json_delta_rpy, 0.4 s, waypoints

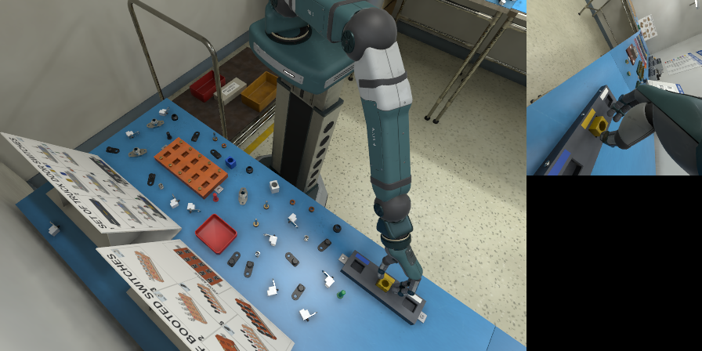R 305 660 61, 35 3 -94, -9 100 -1, 29, tips 15 25 124, 24 69 125, 6 69 125. Base. Camera 687 572 870, -37 -38 -85, -74 67 2

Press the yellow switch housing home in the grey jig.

{"arm": {"position": {"x": 1.7, "y": -0.8, "z": -1.2}, "rotation": {"roll": 0.1, "pitch": 12.3, "yaw": -15.6}, "grip": 0.00, "thumb": {"thumb_x": 2.1, "thumb_y": 27.8, "thumb_z": -7.0}, "index": {"index_x": -2.0, "index_y": -17.5, "index_z": -2.9}, "middle": {"middle_x": 0.0, "middle_y": -16.5, "middle_z": -4.0}}}
